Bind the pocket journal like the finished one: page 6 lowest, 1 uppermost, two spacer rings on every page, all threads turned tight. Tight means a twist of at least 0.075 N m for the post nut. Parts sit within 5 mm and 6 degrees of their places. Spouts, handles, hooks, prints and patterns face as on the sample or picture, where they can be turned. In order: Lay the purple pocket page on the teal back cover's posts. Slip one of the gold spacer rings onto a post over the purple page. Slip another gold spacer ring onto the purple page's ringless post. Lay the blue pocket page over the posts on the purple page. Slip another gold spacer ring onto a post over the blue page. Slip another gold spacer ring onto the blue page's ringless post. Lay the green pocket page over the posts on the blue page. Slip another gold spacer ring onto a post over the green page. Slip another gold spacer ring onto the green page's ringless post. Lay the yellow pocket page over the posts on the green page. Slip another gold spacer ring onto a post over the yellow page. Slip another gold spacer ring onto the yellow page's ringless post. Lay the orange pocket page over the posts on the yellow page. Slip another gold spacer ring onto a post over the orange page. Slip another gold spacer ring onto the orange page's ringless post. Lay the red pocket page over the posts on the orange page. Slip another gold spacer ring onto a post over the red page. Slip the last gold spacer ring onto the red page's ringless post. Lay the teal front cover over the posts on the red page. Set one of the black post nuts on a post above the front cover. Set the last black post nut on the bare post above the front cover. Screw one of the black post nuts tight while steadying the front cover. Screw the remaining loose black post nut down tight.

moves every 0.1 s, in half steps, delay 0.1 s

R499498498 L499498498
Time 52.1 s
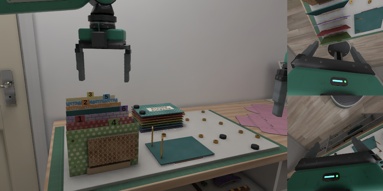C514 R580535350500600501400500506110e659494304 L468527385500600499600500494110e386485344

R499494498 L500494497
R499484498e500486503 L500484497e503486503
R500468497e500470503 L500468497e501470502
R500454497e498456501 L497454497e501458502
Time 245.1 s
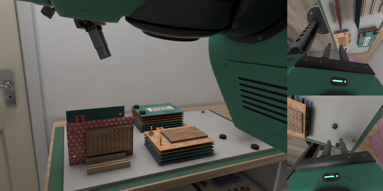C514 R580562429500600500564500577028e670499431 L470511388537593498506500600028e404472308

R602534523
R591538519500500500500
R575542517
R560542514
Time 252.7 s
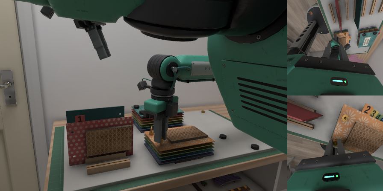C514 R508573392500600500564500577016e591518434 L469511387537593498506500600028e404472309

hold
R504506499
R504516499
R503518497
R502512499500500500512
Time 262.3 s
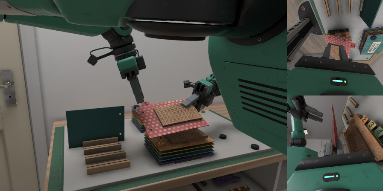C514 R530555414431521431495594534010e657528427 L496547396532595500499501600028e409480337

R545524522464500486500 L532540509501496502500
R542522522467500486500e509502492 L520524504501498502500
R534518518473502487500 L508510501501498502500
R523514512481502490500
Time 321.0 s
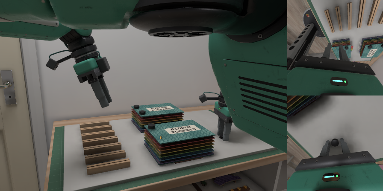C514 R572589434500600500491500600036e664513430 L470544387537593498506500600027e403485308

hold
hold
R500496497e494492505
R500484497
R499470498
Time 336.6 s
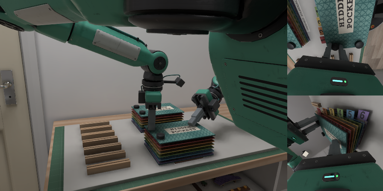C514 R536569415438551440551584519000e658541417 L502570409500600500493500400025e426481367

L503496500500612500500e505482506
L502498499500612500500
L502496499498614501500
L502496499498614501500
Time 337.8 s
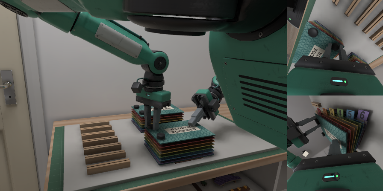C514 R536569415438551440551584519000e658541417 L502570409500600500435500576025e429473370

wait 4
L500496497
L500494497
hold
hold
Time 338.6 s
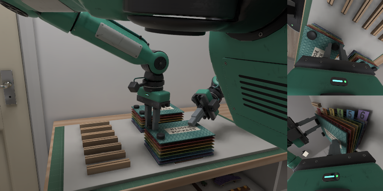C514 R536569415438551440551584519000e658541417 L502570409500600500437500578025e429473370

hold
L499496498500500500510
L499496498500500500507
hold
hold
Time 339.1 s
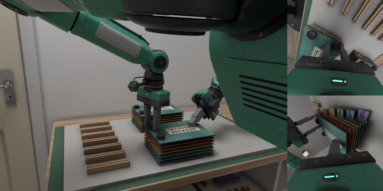C514 R536569415438551440551584519000e658541417 L502570409500600500437500578032e429473370

L500500497500486500500
L500498497502462499500
L500498497502434499500e499504498
L500498497500410500500
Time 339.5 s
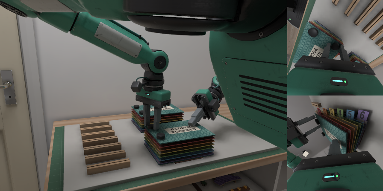C514 R536569415438551440551584519000e658541417 L502570409500600500419500559032e429473369

L502500499500398500500
L499500498500394500500e500514500
L499500498502394499500
L500498497502392499500
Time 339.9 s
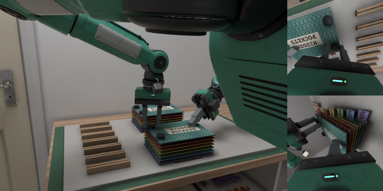C514 R536569415438551440551584519000e658541417 L502570409500600500400500498032e428475369

L500498497502394499500e499510498
L499498498500392500500
L500498500500392500500
L502500499500392500500e500516500
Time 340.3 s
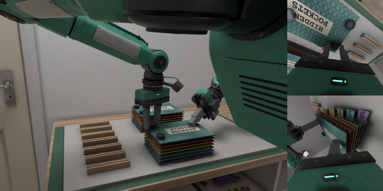C514 R536569415438551440551584519000e658541417 L502570409500600500429500429032e427477368

L500500497502392499500
L500498497502394499500e497510497
L499498498502392499500
L502498499500392500500
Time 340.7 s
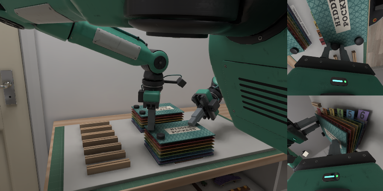C514 R536569415438551440551584519000e658542417 L502570409500600500498500400032e427480367

L502500499500392500500e497512500
L500500500502394499500
L500498500502394499500
L500498497502392499500e496514495
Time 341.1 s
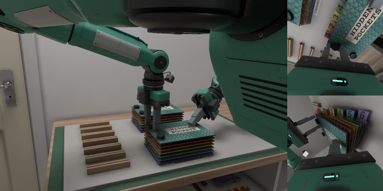C514 R536569415438551440551584519000e658541417 L502570409500600501575501434032e426483366

L500498497500392500500
L500498497500392500500
L500500497500392497500e495514494
L500500497502392499500
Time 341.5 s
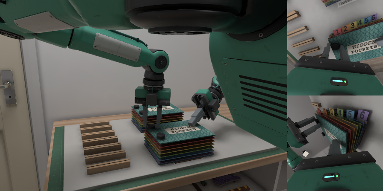C514 R536569415438551440551584519000e658541417 L502570409499600500600501495032e426486366

L500498500502394499500
L500498500502394499500
L499500498502392499500e499514496
L500500497500392500500
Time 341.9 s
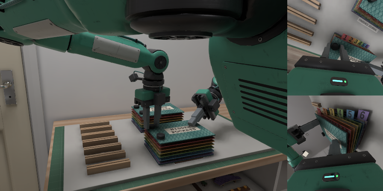C514 R536569415438551440551584519000e658542417 L502570409500600500575500566032e425489365

L502498499502390499500
L502500499502394499500e499520496
L500498497502402499500
L500498497502418499500
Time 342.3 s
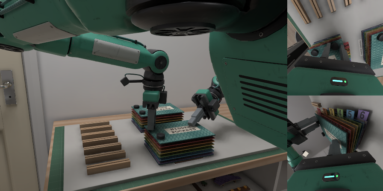C514 R536569415438551440551584519000e658541417 L502570409500600500501500600032e424493363

L500500497500444500500
L499500498500474500500
hold
hold
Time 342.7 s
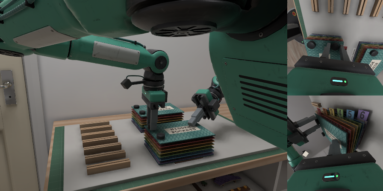C514 R536569415438551440551584519000e658541417 L502570409500600500475500597032e424495363

L502498499500500500497
Le500494503
L500498497500500500497
hold
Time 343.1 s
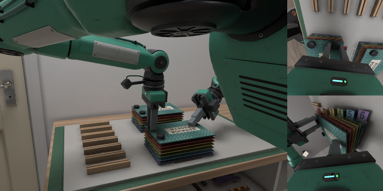C514 R536569415438551440551584519000e658541417 L502570409500600500475500597026e424494363

L499498498500500500497
hold
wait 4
L500498500500526500500
L500498500500554500500
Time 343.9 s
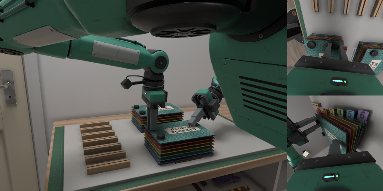C514 R536569415438551440551584519000e658541417 L502570409500600500477500597025e424494363

L499498498500580500500e501484504
L500498497501598502500
L500498497500606503500
R502504499 L500498497498606501500e505482509
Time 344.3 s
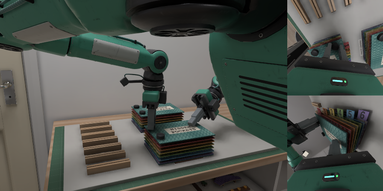C514 R536569415438551440551584519000e658541417 L502570409500600501527499596025e424492364

L502498499498608501500
L502498499498610501500
L502498499498608501500e505480509
L502498499498606501500
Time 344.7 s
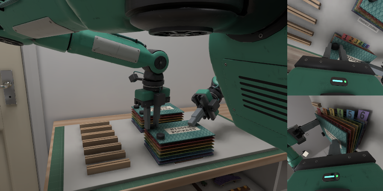C514 R536569415438551440551584519000e658541417 L502570409500600500591500542025e425487365

L502498499500608500500
L502498499500608500500
L502498499500608503500e504482507
L502498499500606503500
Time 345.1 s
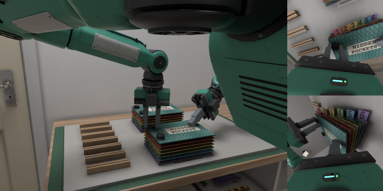C514 R536569415438551440551584519000e658541417 L502570409500600500594500467025e426484366

L502498499498608501500
L502498499500608500500e501486504
L502498499500608500500
L502498499501608502500
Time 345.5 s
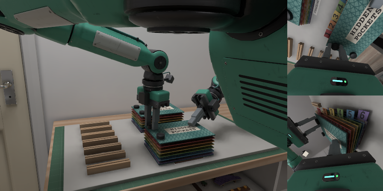C514 R536569415438551440551584519000e658541417 L502570409500600500545500411025e426481367

L502498499501608502500e504488505
L502498499498608501500
L502498499498606501500e507484508
L502498499500608500500
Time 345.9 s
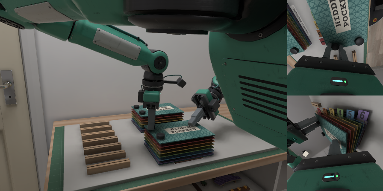C514 R536569415438551440551584519000e658541417 L502570409500600500470500405025e427479368

L500496497500608500500
L500496497500608500500e507488505
L500496497501608502500
L502496499501606502500
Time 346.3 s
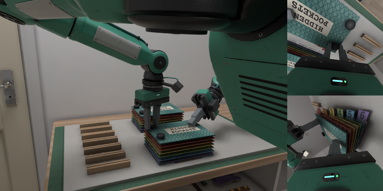C514 R536569415438551440551584519000e658542417 L502570409500600500412500452025e428476368

L502496499498608501500e505488506
L502496499498608501500
L502496499500608503500
L500498497501604502500e507490505
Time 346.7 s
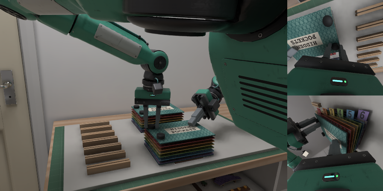C514 R536569415438551440551584519000e658541417 L502570409500600500404500527025e429474369

L500498497500590500500
L500496497498570501500
L499496498498540501500
L500496500500516500500
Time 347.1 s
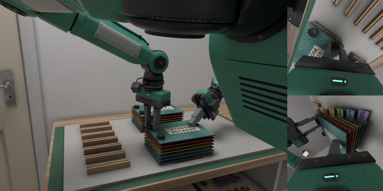C514 R536569415438551440551584519000e658542417 L502570409500600500435500576025e429473370

hold
hold
L500496497500500500506
hold
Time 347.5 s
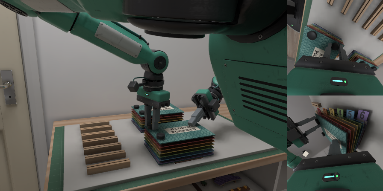C514 R536569415438551440551584519000e658542417 L502570409500600500437500578025e429473370

hold
hold
L500500500500496500500
L500500500500474500500
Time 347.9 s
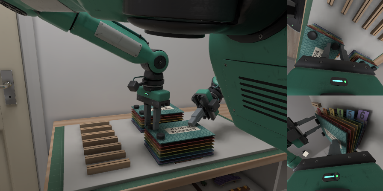C514 R536569415438551440551584519000e658542417 L502570409500600500437500578031e429472369

L500500497500448500500e503500503
L500500497500420500500
L502498499502402499500
L500498497502394499500
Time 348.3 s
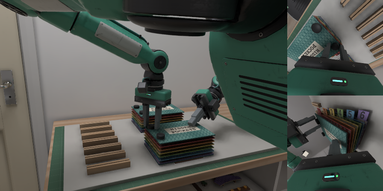C514 R536569415438551440551584519000e658541417 L502570409500600500407500536031e429474369

L500498497500394500500e495510497
L500500497500394500500
L500500500500394500500
L500500500502392499500e499510498
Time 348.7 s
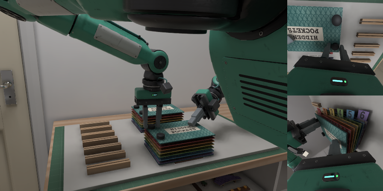C514 R536569415438551440551584519000e658541417 L502570409500600500408500462031e428477368

L500498500502392499500
L500498497500392500500
L500498497500392500500
L500498497500392500500e499514498
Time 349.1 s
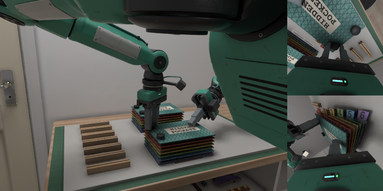C514 R536569415438551440551584519000e658541417 L502570409500600500461500408031e427479368

L500498497502392499500
L502498499502392499500e499508498
L502500499500392500500
L500500500500394500500
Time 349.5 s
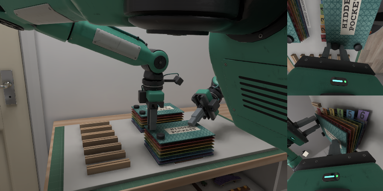C514 R536569415438551440551584519000e658541417 L502570409500600500536500407031e426481367

L500500497502392499500
L499498498502392499500e496510495
L500500497500392500500
L500498500500392500500
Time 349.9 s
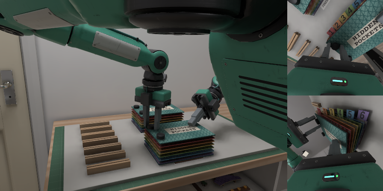C514 R536569415438551440551584519000e658541417 L502570409499600500591501458031e426484366

L502500499502392499500
L499498498502392499500e495512494
L500498497502394499500
L502498499502394499500
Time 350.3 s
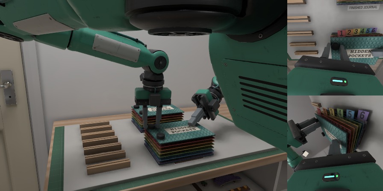C514 R536569415438551440551584519000e658541417 L502570409500600500597500524031e425487365

L502500499502392499500e500518497
L502500499502392499500
L500498497502394499500e499516496
L500498497500392497500
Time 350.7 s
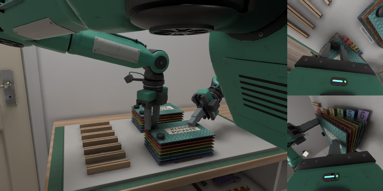C514 R536569415438551440551584519000e658541417 L502570409499600500553500585031e425490364

L500498500502394499500e500516497
L499500498500410500500
L502500499500430500500
L500500497500460500500
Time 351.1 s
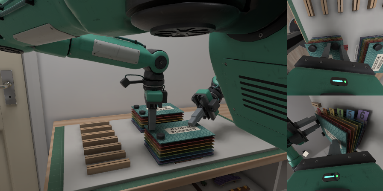C514 R536569415438551440551584519000e658541417 L502570409500600500482500598031e424494363

hold
L500498500500498500500
L502498499500500500497
hold
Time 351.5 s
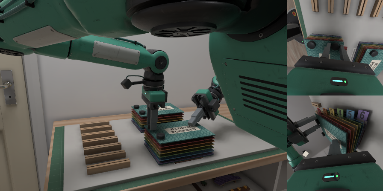C514 R536569415438551440551584519000e658541417 L502570409500600500475500597029e424494363

L500498497500500500497
hold
L499498498500500500497
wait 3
L499498498500526500500e498490501
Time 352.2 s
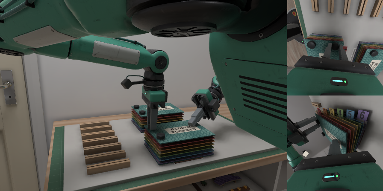C514 R536569415438551440551584519000e658541417 L502570409500600500475500597025e424494363

L499498498500554500500
L499498498500582500500
L499498498501598502500e502482506
L499498498501608502500
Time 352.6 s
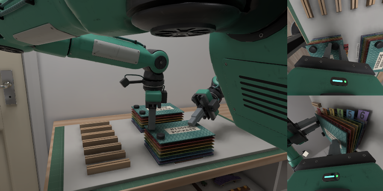C514 R536569415438551440551584519000e658541417 L502570409500600500517500599025e424492364

L499498498500610503500
L500498500498608501500e505482509
L500498500498608501500
L502498499498608501500
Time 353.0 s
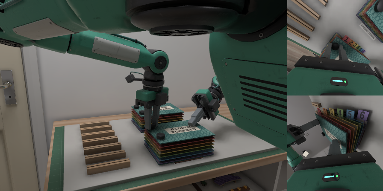C514 R536569415438551440551584519000e658541417 L502570409500600500581500559025e425488365

L500498497500608503500e502484506
L500498497501608502500
L500498497498608501500e504480507
L500498497498608501500
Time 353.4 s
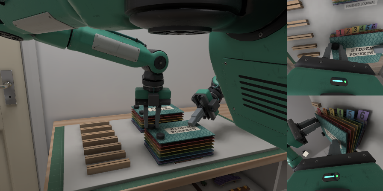C514 R536569415438551440551584519000e658542417 L502570409500600501599500486025e425485366

L502498499500606503500
L502498499500606503500e505482509
L502498499500608503500
L502498499500610500500
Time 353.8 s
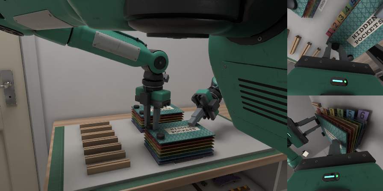C514 R536569415438551440551584519000e658542417 L502570409500600500569500428025e426483366

L502498499500608500500e503490503
L502498499500608500500
L502498499500608503500e508484509
L502498499501608502500
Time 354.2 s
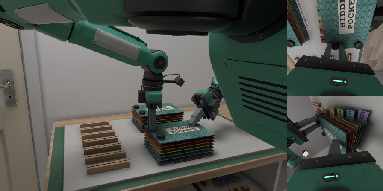C514 R536569415438551440551584519000e658542417 L502570409500600500498500400025e427480367

L502498499500608500500
L500498497498608501500e504488505
L500498497498606501500
L500498497500606500500
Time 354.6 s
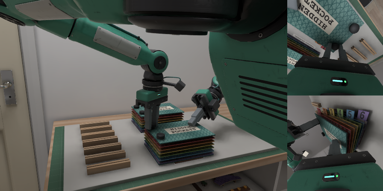C514 R536569415438551440551584519000e658541417 L502570409500600500423500436025e428477369

L500498497500608500500e503486503
L500498497500608503500
L500498497500608503500
L502498499500608500500
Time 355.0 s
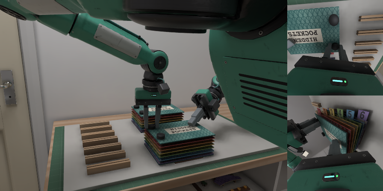C514 R536569415438551440551584519000e658541417 L502570409499600500400499508025e429474369

L502498499500604500500e507490505
L500498497498590501500
L500496497498570501500
L500498500500542500500
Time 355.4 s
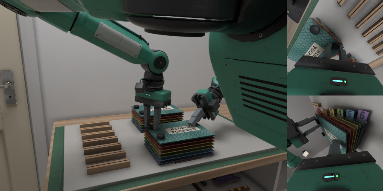C514 R536569415438551440551584519000e658541417 L502570409500600500428500570025e429472370

hold
hold
hold
L499496498500500500507
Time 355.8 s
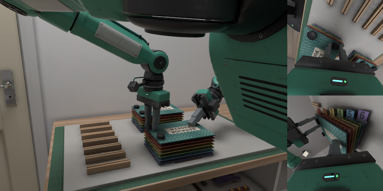C514 R536569415438551440551584519000e658541417 L502570409500600500437500578025e429473370

hold
L500498497
hold
L502500499500486500500
